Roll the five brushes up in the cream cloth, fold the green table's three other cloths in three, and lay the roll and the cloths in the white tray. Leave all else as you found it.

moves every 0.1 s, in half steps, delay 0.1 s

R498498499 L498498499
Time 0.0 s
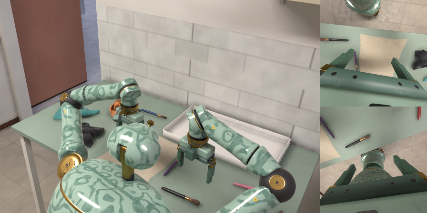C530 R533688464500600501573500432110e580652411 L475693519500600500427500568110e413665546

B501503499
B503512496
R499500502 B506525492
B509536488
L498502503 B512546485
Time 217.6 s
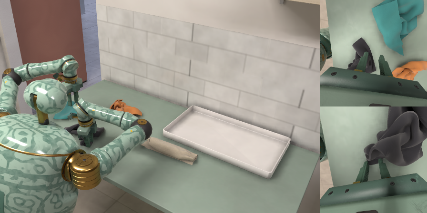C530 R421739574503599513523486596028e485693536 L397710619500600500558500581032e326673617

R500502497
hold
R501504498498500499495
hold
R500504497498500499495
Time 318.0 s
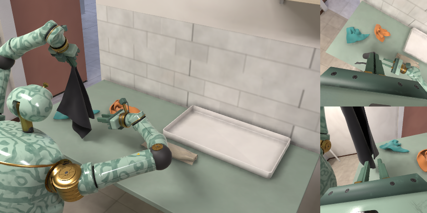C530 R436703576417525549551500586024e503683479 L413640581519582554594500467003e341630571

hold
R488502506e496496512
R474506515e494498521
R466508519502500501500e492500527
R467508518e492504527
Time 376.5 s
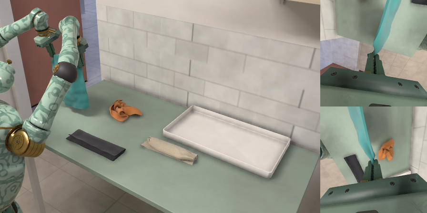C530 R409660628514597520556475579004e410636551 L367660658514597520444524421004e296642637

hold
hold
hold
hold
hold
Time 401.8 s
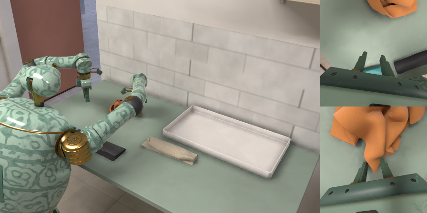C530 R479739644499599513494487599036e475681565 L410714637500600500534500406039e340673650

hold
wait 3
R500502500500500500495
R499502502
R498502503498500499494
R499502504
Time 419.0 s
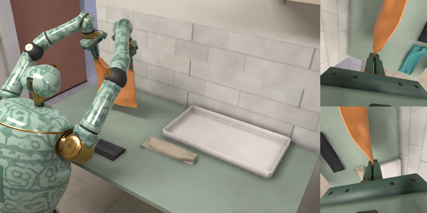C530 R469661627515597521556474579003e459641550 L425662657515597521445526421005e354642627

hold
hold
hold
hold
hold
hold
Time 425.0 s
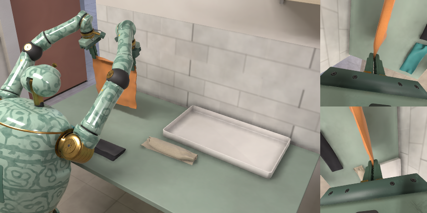C530 R474663626514597521556475579003e462642549 L423663661515597521444526421005e353643628

R514540521 L517526520
R511542516 L512530517
R507544508 L508534509502502501500
R500546503 L503536502
R497546498 L498540499500500500500
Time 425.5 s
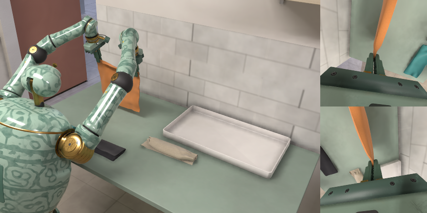C530 R477674631516597520556474579003e466647552 L427671666515597521444526422005e356647631

R495546494 L495544494
R491542486 L490542487
R487536478503500500500 L484534478
R480528470 L478528469501500498500
R475522466 L475524464
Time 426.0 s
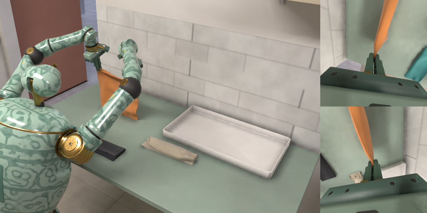C530 R476687629516596522556473579003e475651547 L425682663515597521444526421005e349651637

R475520466500500500500 L474522465501500498500
R478522466501502498500 L475522466
R478526466 L475526466
R477526468500500500500 L475526466502502501500
R477528468 L476528465503502500500
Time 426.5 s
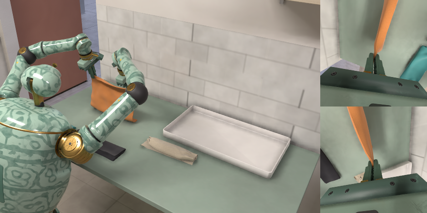C530 R469694620517596523556471578003e482653538 L418690653516596523444528422005e337654642

R477526468500500500500 L478528466
R478526469 L477528468
R477526470500500500500 L475528466
R478528469 L475530466
R478528469 L477530468
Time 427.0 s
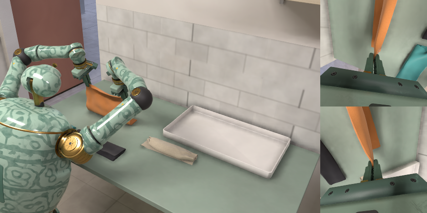C530 R463701612518596524555470578003e486655534 L412698645517596524444529422005e332657645

R478528469498500503500 L477530468496500502500
R478528469496500502500 L477530468
R480528470496500502500 L477530468498500503500
R477528470495500504500 L476530465496500505500
R477528470495500504500 L478530466495500504500
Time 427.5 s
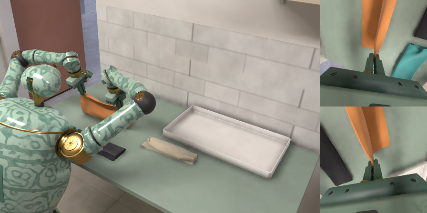C530 R458710604516596522556473578003e489658531 L406706637516596522444527422005e328661647

R478530469495500504500 L477532468495500504500
R478530469492500507500 L475532466491500506500
R477530468488502509500 L476532465488500509500
R477532468486502509500 L475532466487502510500
R478530469484500511500 L477532468484502511500
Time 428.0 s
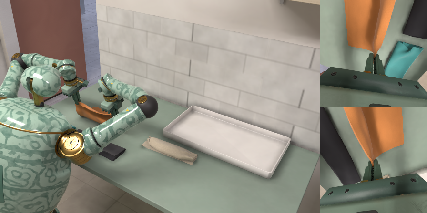C530 R452718596511598516557481580003e491662530 L399715628511598515443519420005e327665649

R482522474487500510500e503510502 L480526473487500508500
R487514480491500506500e502504501 L487516480491500506500
R493506490495500504500e502504501 L493506490495500504500
L498500496
hold
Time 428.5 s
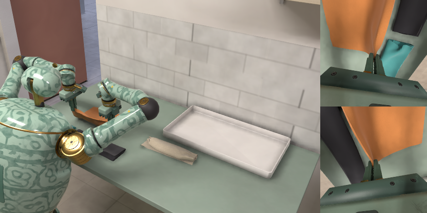C530 R448724590505600506558492581003e492664531 L395721622504600506442507419005e327669650

hold
hold
hold
R500502500496496502500 L498504499496498502500
R500506500492494504500 L498510499491494506500
R500510503490492507500 L498514499488492509500
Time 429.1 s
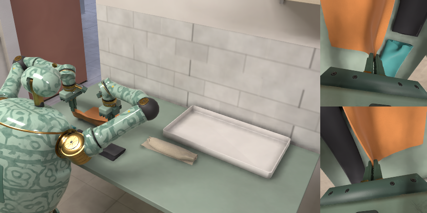C530 R448724590503600503556496583003e492665532 L395722622502600503443503418005e327670651

R502510507487492510500 L500516500487492510500
R504510508484492511500 L502518501486492509500
R503512510484492511500 L500518503483492510500
R504512511484496511500 L502516504483494510500
R506512512483498510500 L504514505483496510500
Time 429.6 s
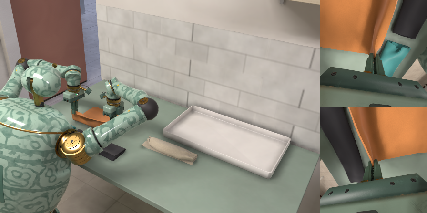C530 R449728593494599490550511586003e491667536 L395727622494599490449488415005e329673652

R508512513483498510500 L506514509483500510500
R509510514483500510500 L506514512483500510500
R509510514483500510500 L509512514483500510500
R510512517483500510500 L509510514483500510500
R510512517483500510500 L509512514484500511500
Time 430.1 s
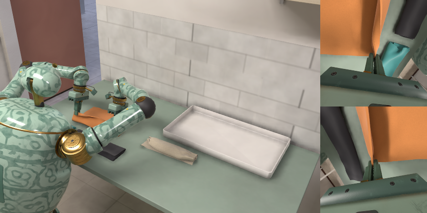C530 R451731597485595474548530582003e489670543 L398731626485595474452470418004e333677652

R509512514483500510500 L508514513483500510500
R508514513484500511500 L508516513483500510500
R508514513484500511500 L506516512483500510500
R506512512487500508500 L506510509487500508500
R504508508489500504500 L502508507491500506500
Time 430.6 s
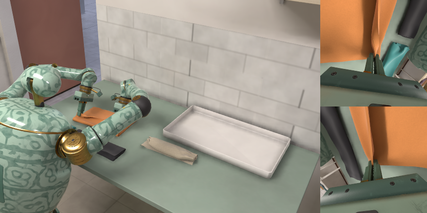C530 R454735601476588459544547576003e484674552 L400735630476588459455453424004e339681652

hold
L500500500
hold
hold
R500498500500500500510 L498498499499500502509
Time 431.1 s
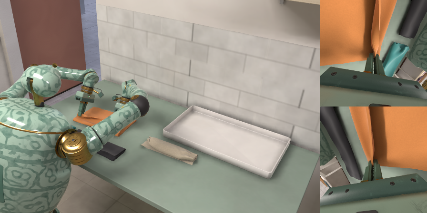C530 R454736602475587457544550575003e482675555 L400736630475587457456450425004e341682652

R500498500500500500506 L498498499499500502510
L500498500500500500504
R502498501500502500507 L500498503
R503498502 L502498504500500500507
R503498502500500500508 L501498506500500500509
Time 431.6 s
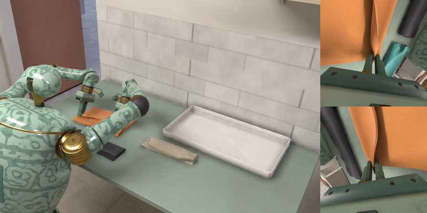C530 R455735602475587457544550574015e482675555 L401735631474586456456449426011e342682652

R507496508502500501500 L503496510503500500500
R509494514503500500500 L506494515504500498503
R514494521504500498500 L512492524504500498500
R521490528506500495509 L516490532508500496506
R525480536516500489500 L518478539514502491500
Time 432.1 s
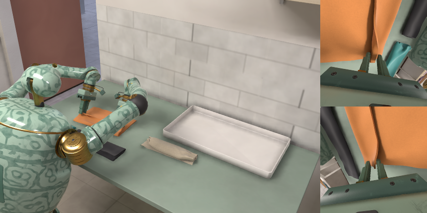C530 R458734606475588459544548576027e481675557 L403734636475588459456452424027e343680651

R526472542524500485506 L522470544522500487506
R528476546528500483500 L527476548528500483500
R532486551529500484505 L533488552530500483505
R531496556529500484500 L538496556529500484500
R529502554526500485500 L538500553526500485500
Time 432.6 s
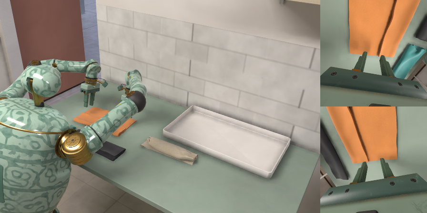C530 R466729619488597480549524584038e479671558 L410730649488597480451476416038e345675650

R522502541520500487500 L529502542521500488500
R514502528514500491500 L520502527514500491500
R506500515 L510500513
L503498502501500498503
hold
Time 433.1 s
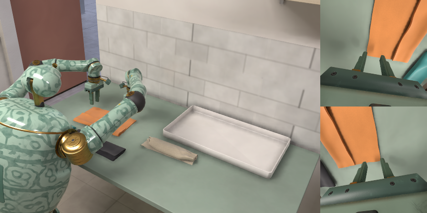C530 R470730628495600493550509586038e478672559 L417730657496600493450491414038e347675649

hold
hold
hold
R500512500501502498500 L500512503503500500500
R502526501 L501526506503498500500
R503534502501502498500 L500536507
